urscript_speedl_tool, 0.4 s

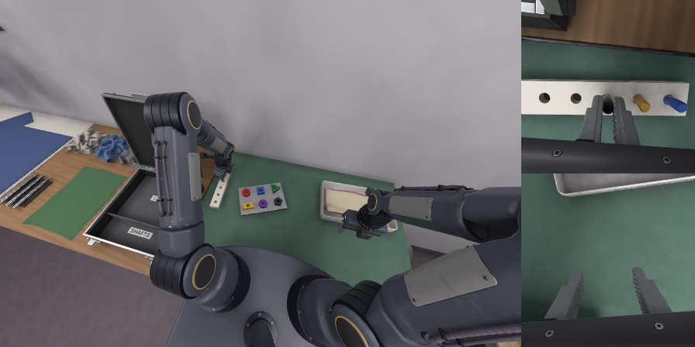R 316 621 189, 0 100 0, 97 0 -24, 54. L -192 722 494, -20 98 5, 24 0 97, 11. Base. Head 14 54. Camera 1577, 0 81 58, 100 0 0

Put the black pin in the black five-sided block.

speedl(in_tool([0.000, 0.000, 0.000, 0.00, 0.00, 0.00]), a=5) # right
rq_move(131) # right
speedl(in_tool([0.009, -0.003, -0.092, 0.00, 0.00, 0.00]), a=5) # left
rq_move(255) # left
set_base([0.000, 0.000, 0.000])
set_head([0.00, 0.00])
